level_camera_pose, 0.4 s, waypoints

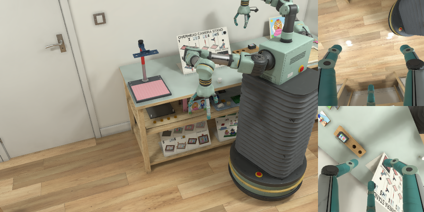R 580 915 2239, 0 100 0, -79 0 -61, 69, tips 0 -43 147, 37 21 147, -37 22 147. L 173 965 1275, 0 100 0, 80 0 60, 142, tips 0 82 147, 71 -41 147, -71 -41 147. Base. Camera 1216, -4 59 80, 100 7 0
R645729810500600500421500439069t500500500i500500500m500500500 L543741569500600500580500560142t500500500i500500500m500500500 B500500500

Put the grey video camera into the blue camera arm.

R664757830500600500454500411070 L544741569500600500580500560142
